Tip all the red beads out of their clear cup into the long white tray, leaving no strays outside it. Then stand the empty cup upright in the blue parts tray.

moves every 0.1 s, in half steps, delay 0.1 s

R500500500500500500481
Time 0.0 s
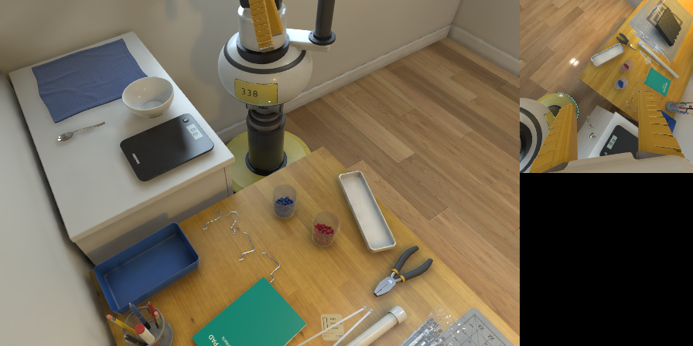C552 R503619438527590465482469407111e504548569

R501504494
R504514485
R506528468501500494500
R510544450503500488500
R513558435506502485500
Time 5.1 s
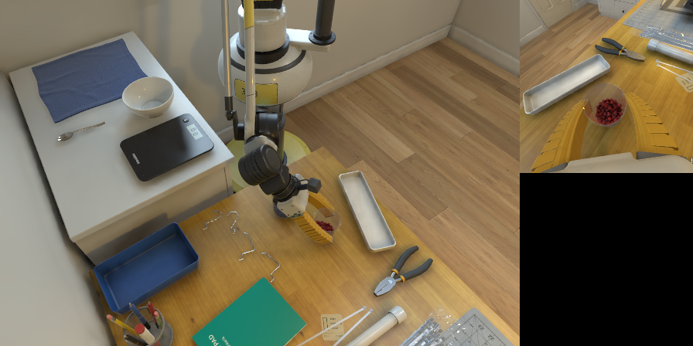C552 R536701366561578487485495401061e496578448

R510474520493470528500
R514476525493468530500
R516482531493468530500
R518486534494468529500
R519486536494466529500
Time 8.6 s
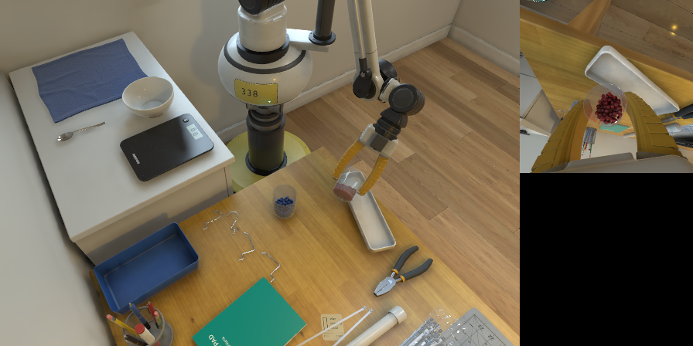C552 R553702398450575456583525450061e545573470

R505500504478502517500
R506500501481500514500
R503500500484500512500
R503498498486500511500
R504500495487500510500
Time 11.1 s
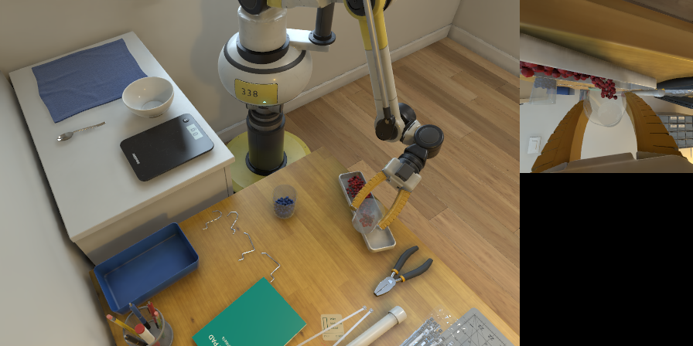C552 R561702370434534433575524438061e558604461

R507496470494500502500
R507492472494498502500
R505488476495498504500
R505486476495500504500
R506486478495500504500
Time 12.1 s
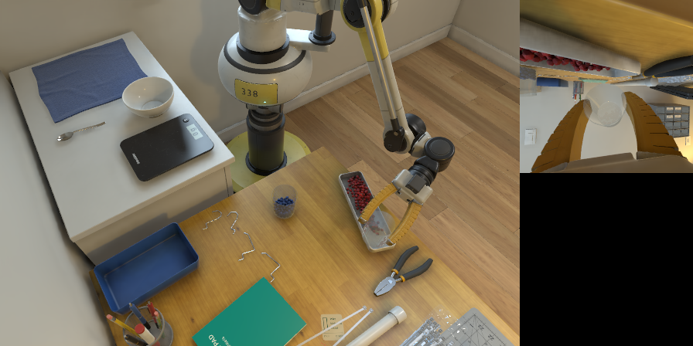C552 R563698360433526430574523437061e558608459

R494490499
R483480498500502497500
R462476496499508486500
R444476492497514472500
R430480490496522458500
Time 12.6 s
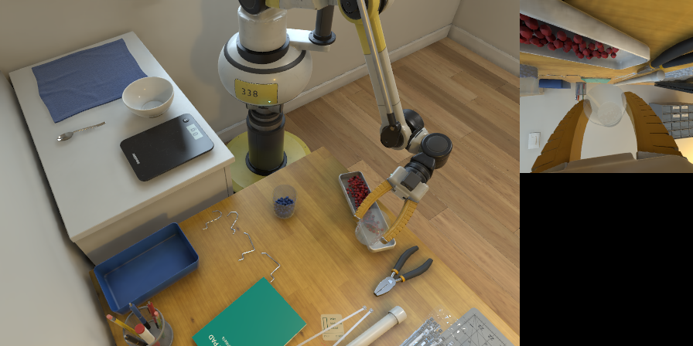C552 R556693359432533434573514433061e553600458

R423484491496528448500
R414486489495530444500
R406486488495530444500
R398486487495528444500
R394488485494528442500
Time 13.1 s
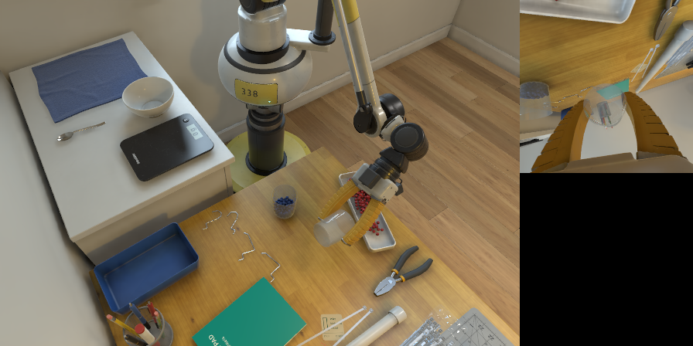C552 R531689355441563450549479416061e533579456

R388490484494530442500
R385490484495528444500
R382490483495528444500
R381490482493528445500
R378492481493528445500
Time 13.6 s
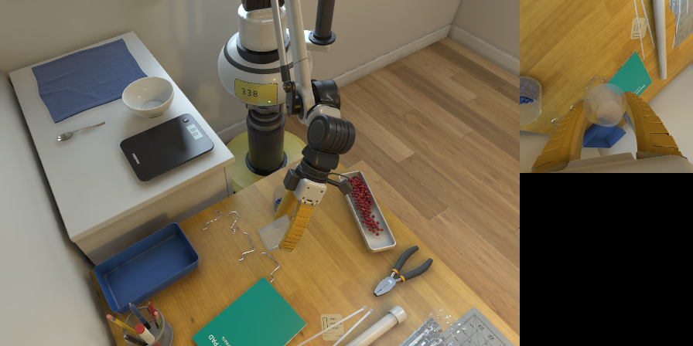C552 R503687351467585459510460409061e512568458

R380494483493528445500
R380494483493528445500
R381494482493528445500
R386496481494530442500
R388498481494530442500
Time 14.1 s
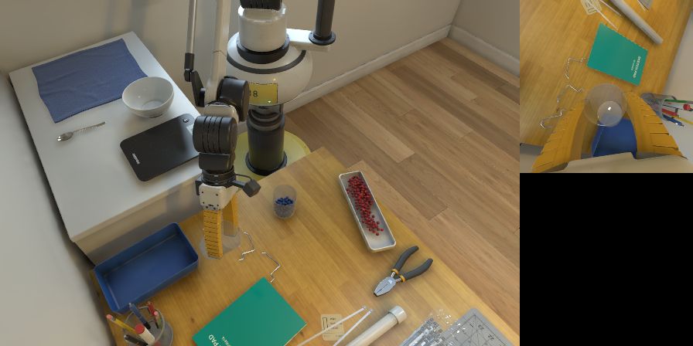C552 R470685346503591459463463415061e487566459

R398498484493528445500
R402500483494530442500
R411502485493530445500
R419504486494526449500
R423508488496520461500
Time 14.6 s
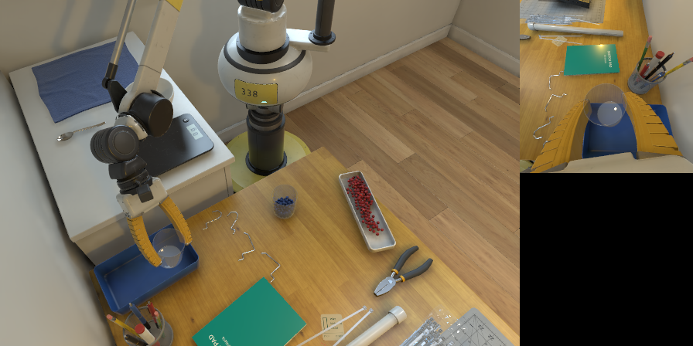C552 R441685341538576448426492434061e459581456

R432512489496512475500
R454514492497506490500
R475514496
R492508499
hold
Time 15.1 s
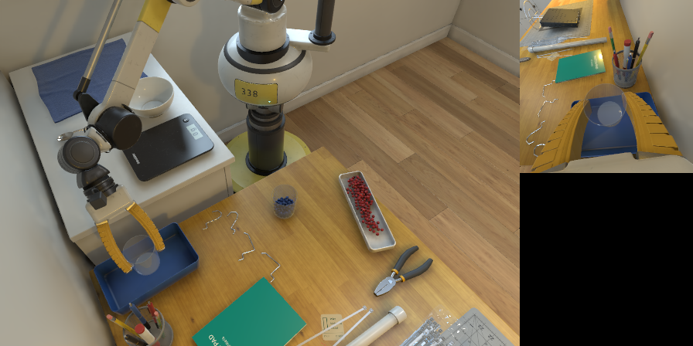C552 R430688339544571444422500438061e451589454

hold
hold
hold
R500510500
R500522500
R500534500
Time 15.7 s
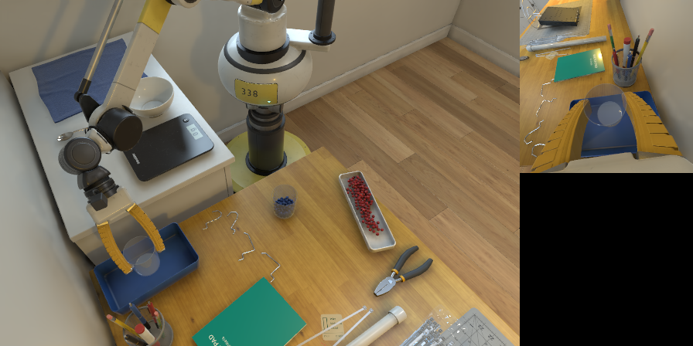C552 R430689339544571444421500438061e451590454

R498542501
R500544500
R500540500
R500534500
R500528500
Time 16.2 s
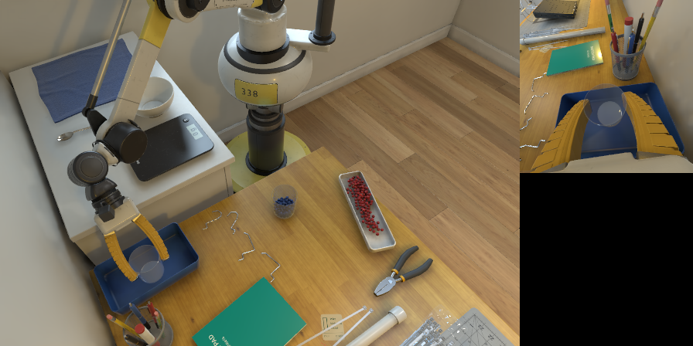C552 R430701339544571444421500438061e449598451

R500518500
R500510500
hold
R500502500
hold
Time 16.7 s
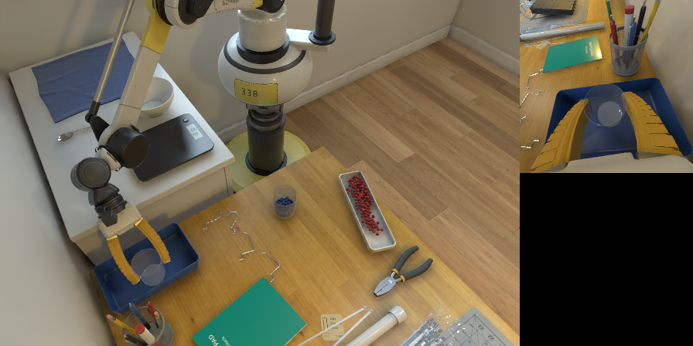C552 R430704339544571444421500438061e449600451

hold
R500500500500500500514
hold
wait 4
R498496504
R494486509
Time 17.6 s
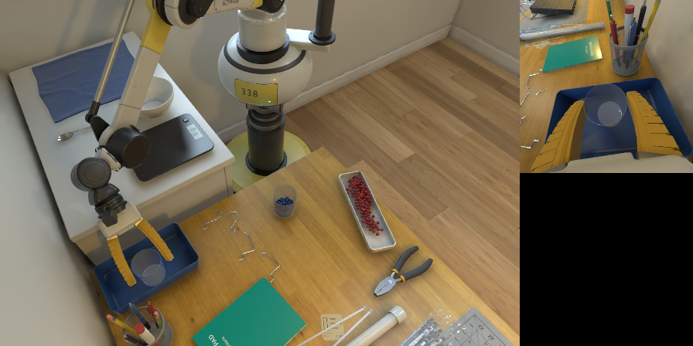C552 R430704339544571444421500438077e449600451

R486470518
R476454528
R470440537
R468428541
R470424540
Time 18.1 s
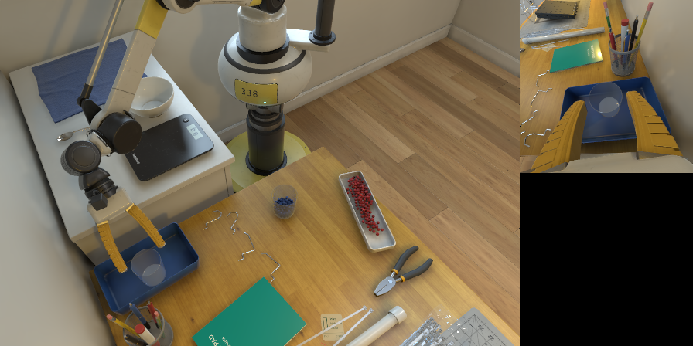C552 R425694345543571444421499438077e448592455

R474430535
R479444526
R485462516
R492480509
R498492504
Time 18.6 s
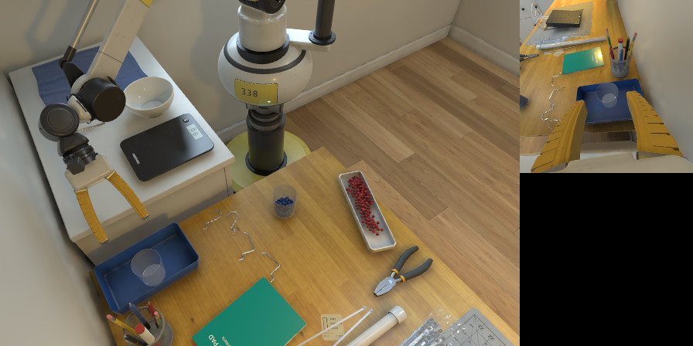C552 R418677353543571444421500438077e448579464

hold
hold
hold
hold
hold
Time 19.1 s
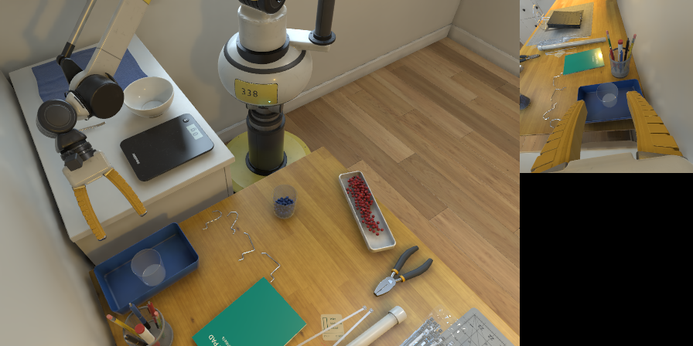C552 R418676354544571444421500438077e448579464

hold
hold
hold
hold
hold
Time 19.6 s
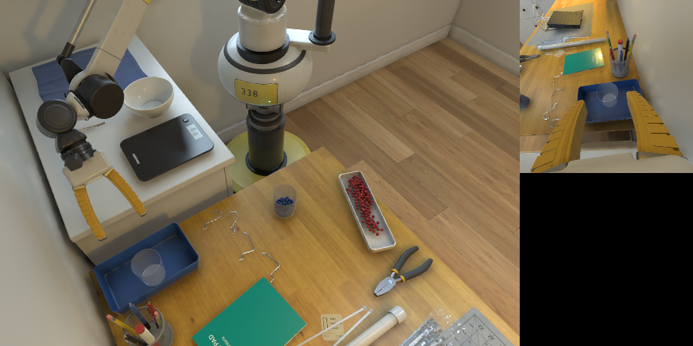C552 R418676354544571444421500438077e448579464

done
